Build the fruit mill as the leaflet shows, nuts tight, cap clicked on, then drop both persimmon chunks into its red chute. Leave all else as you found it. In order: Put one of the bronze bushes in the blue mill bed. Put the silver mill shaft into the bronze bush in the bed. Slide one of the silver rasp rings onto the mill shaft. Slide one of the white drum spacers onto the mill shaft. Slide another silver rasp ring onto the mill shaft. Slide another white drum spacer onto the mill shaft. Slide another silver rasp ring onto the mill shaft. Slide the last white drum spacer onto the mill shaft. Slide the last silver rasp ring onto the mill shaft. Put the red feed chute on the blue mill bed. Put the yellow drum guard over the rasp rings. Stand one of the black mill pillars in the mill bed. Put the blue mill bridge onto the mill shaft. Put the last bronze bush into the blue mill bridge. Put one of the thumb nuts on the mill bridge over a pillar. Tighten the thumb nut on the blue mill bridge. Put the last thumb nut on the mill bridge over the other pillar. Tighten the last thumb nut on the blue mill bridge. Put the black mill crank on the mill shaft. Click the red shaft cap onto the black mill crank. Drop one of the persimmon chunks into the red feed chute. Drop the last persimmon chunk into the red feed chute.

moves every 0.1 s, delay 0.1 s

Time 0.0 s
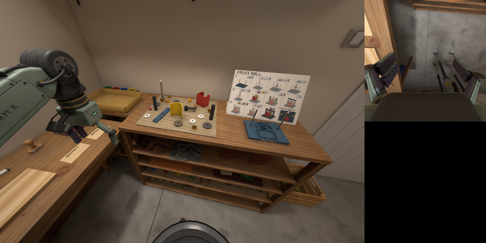C538 R426578322500600500599500484120e417550238 E509538

hold
R500497500
R500490500e500491500
R500482500e500482500
R500475500e500476500
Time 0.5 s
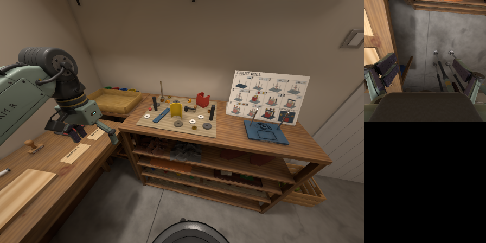C538 R427578322500600500599500484120e417551238 E509538

R500475500e500476501
R500476500e500477500
R500483500e499480499
R500491500e499489499
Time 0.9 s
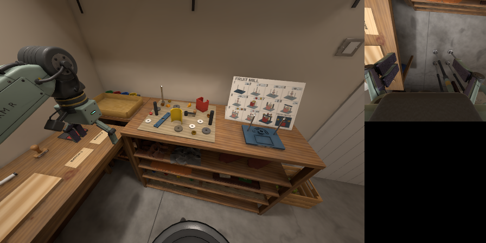C538 R426577322500600500599500484120e417550238 E509538

Re500496499
hold
hold
hold
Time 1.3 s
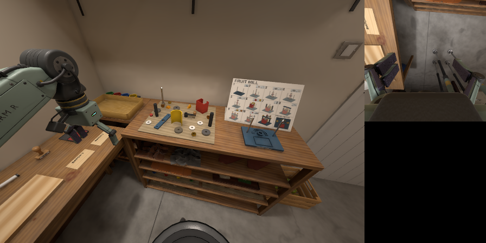C538 R426578322500600500599500484120e417550238 E509538

R500500500
B504502500
B513506499
B524511497
B535516496
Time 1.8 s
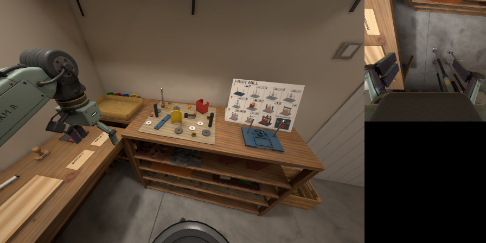C537 R426578322500600501599500484120e417550238 E509538

B544521495
B552524494
B557526493
B560528493
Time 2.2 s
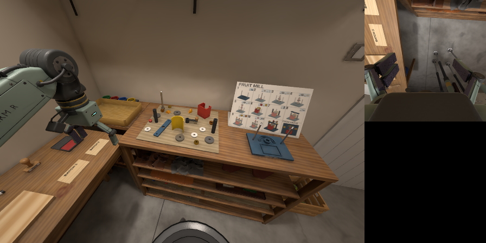C537 R426578322500600501599500484120e417550238 E509538

B562529493
B561528493
B559527494
B554525494
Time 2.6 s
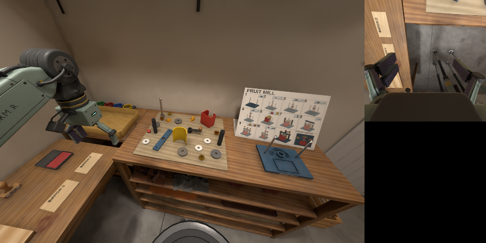C537 R427578322500600500599500484120e417550238 E509538

B548522495
B539518495
B529513497
B519509498
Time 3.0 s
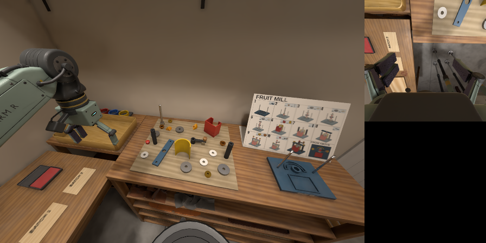C538 R426578322500600500599500484120e417550237 E509538

hold
hold
hold
hold
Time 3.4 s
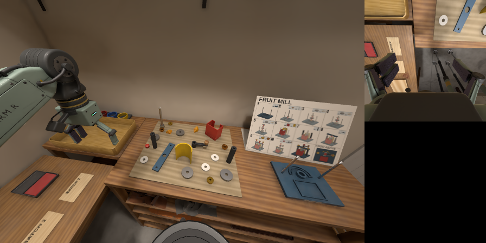C538 R426578322500600500599500484120e417550238 E509538

hold
hold
hold
E494507
E479524
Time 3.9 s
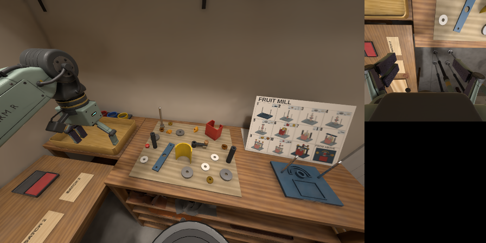C538 R426578322500600500599500484120e417550238 E509538

E464541
E462544
hold
hold
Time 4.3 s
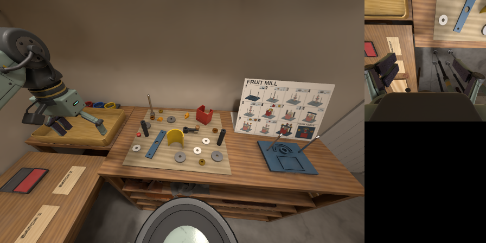C545 R417576315500600500600500495120e416547230 E503545

hold
hold
hold
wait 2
R505495502e504490501
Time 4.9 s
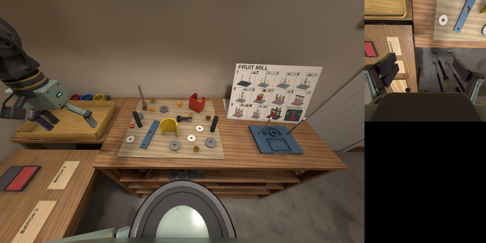C548 R413574311500600500600500500120e417546227 E500549

R513491506e505485504
R526494512e503487510
R537502518500500500491e500491515
R545508522e498495521
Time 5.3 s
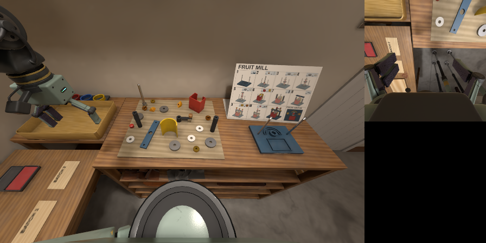C548 R418572314500600500600500500120e418542229 E500549

R548510523500500500485e496500526
R548512523e497499528
R547513523500500499491e498498530
R547514522e496505535
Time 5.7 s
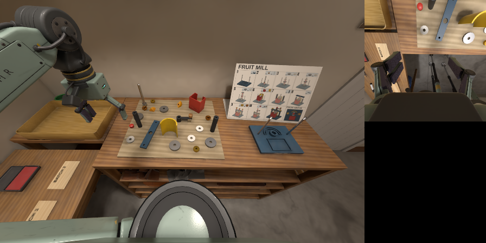C548 R438576323499600500600501500104e417540239 E500549

R549515523500500499490e496509540
R548515523e500504540
R547514523501500500490e506496539
R548514523e509493539
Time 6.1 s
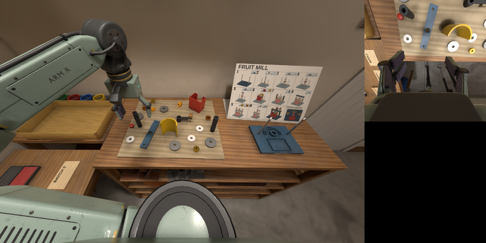C548 R457582332500600499600500500091e416541255 E500549

R547515522501500499489e510497541
R547515523e509509548
R547514523500500499489e512511549
R548515523
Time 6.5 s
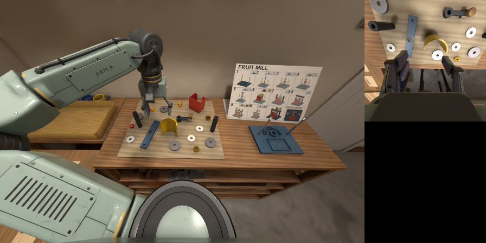C548 R477588342500600500600500500077e420541273 E500549

R548514523501500500490
R547514523e523507545
R547514523501500500490e525514547
R548515523
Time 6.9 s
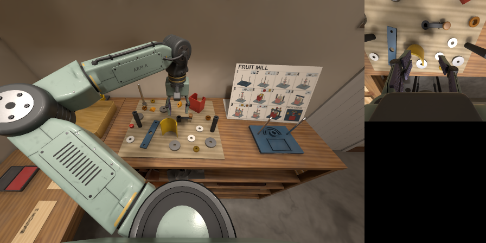C548 R497594351500600500600500500064e429542293 E500549

R547515523501500499490
R548516523
R547518523501500500494e537506535
R547520523e538506532
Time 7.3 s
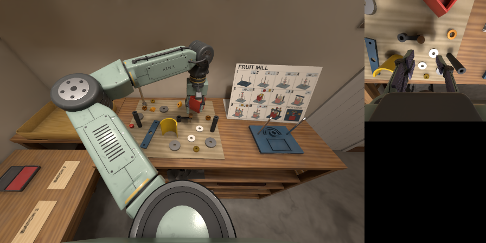C548 R517601361500600500600500500051e442547311 E500549

R544522522e537509529
R532527516e526514521
R520532511e515516514
R508528505e505514507
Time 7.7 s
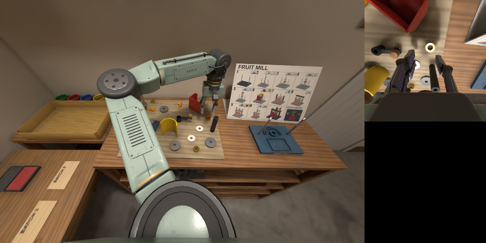C548 R535610369499600500600501500048e457551323 E500549

R502519502e500510503
R500510500e498504500
R500503500500501499500
R499500500
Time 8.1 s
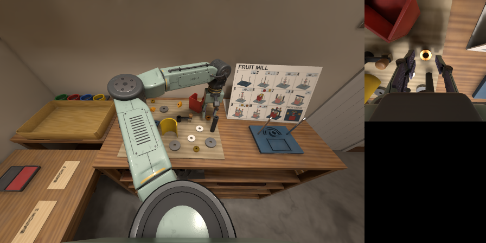C548 R537619370500600500600500500048e459555325 E500549

hold
hold
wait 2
R501505500
R501510500
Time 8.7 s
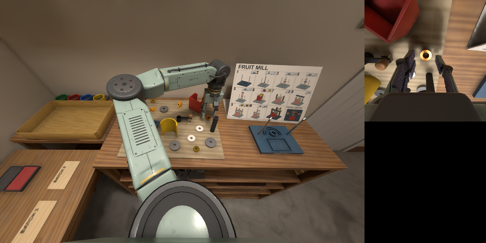C548 R537619370500600500600500499048e459555325 E500549

R501511500
R501509500500500500474
hold
R500503500
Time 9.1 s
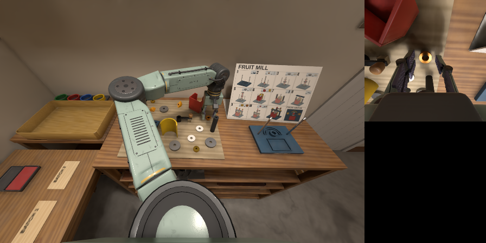C548 R537623370500600500600500499048e459557326 E500549

hold
hold
hold
hold
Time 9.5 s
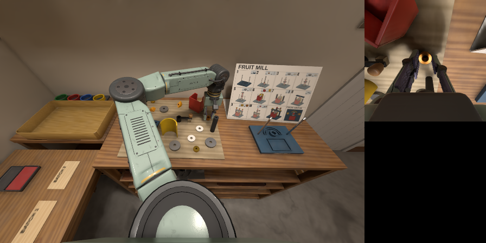C548 R537624370500600500600500499029e459558326 E500549

hold
R500490499500500500490
R502478499
R506464498e505480497
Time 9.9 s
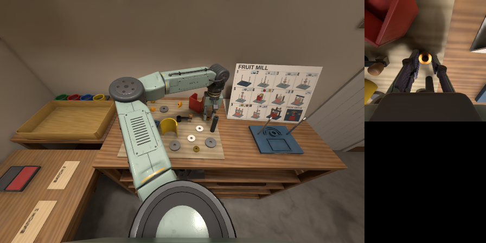C548 R537622370500600500600500499029e459557325 E500549

R511455496e512476499
R521451493e518476501
R529454490500502500500e524478503
R536462488500509501500e530481505
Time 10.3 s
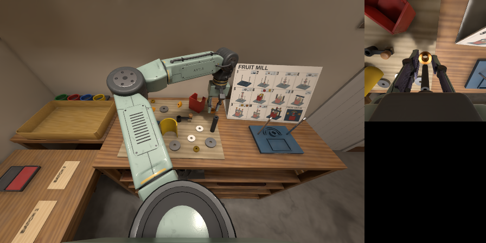C548 R542605368500600500600500499029e463549325 E500549

R541468486500516500500e533486507
R545476484500519500500e536492509
R547481483500519500500e538494508
R548486483500519500500e540496507
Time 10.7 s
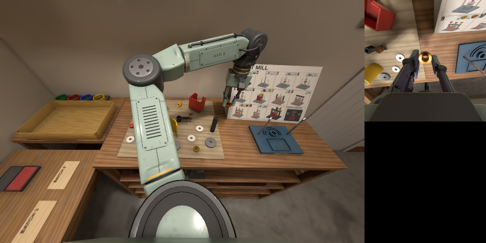C548 R558591363500600500598500480029e476543328 E500549

R548489483500519500500e541498506
R550490482500519499500e543499505
R550491482500519499500e544500503
R550493482500519500500e545501500
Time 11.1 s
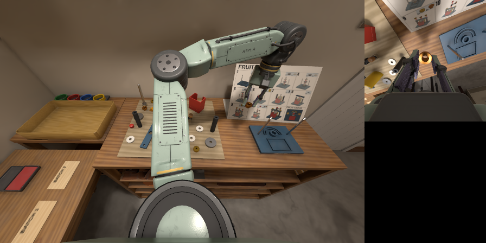C548 R579586355500600500589500454029e494541330 E500549

R551496482501520500500e547502498
R551500482501520499500e547504496
R549505483500518499500e545506494
R546515484500512499500e542510494
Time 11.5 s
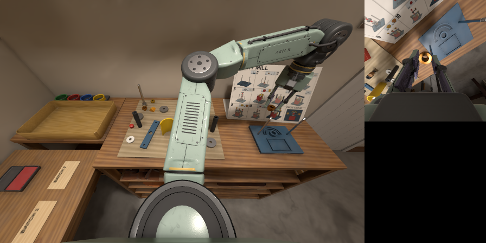C548 R600584348499600500572500431029e514542329 E500549

R542527485501506500500e536515495
R528543490e521521501
R513551496500500499500e505525507
R503552499e495524509
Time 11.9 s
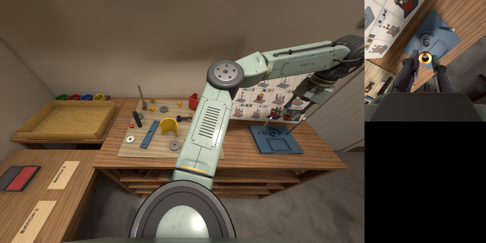C548 R616595342499600500564501423029e529548328 E500549

R499549500e495522508
R499536500
R499523500
R500510500
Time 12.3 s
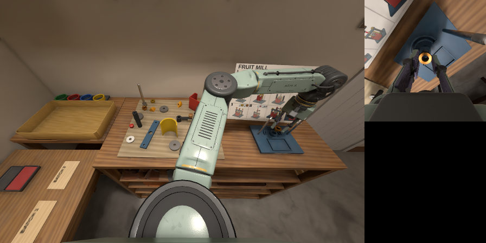C548 R617614341500600500564500423029e528557331 E500549

hold
hold
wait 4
R500500501
R501501501
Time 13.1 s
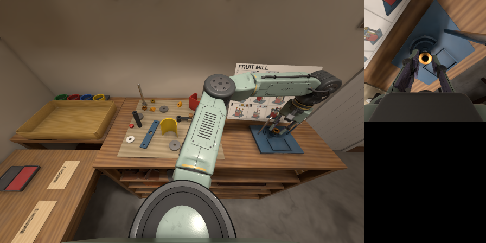C548 R617617341500600500564500423029e527558331 E500549

R501503501
R501504501
R500505500
R500505500
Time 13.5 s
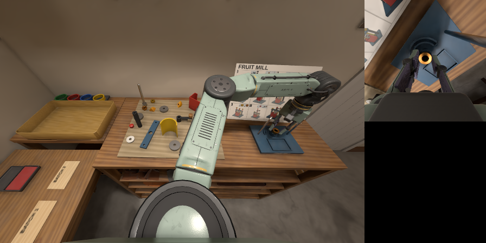C548 R618618342500600500564500423029e528559331 E500549

R500507500
R500506500
R500505500
hold
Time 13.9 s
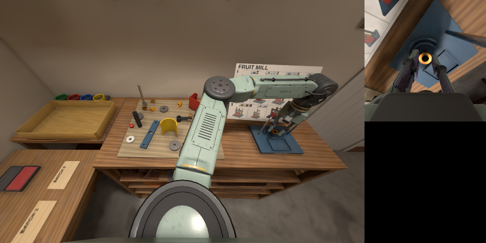C548 R618620341500600500564500423029e528560331 E500549

hold
R500500500
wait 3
R500500500500500500512
hold
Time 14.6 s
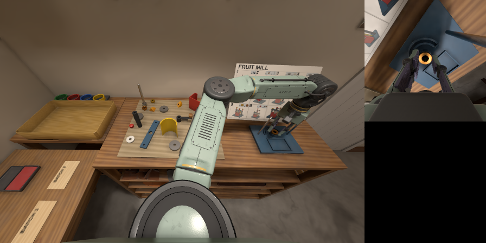C548 R618620341500600500564500423029e528561331 E500549

hold
hold
hold
hold
R500491500
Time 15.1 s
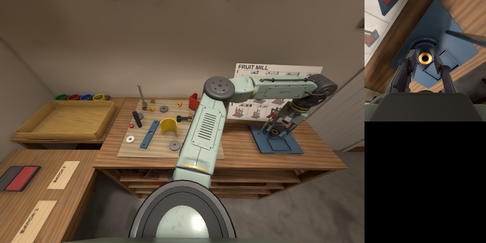C548 R618620341500600500564500423041e528561331 E500549

R499480500
R496466501
R492456503e495477496
R485450505e490472496
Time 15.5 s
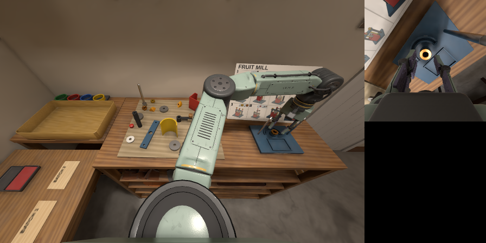C548 R617613342500600500564500423041e527558331 E500549

R478450507
R468457510500501501500
R461465513
R455474515500502500500e461487503
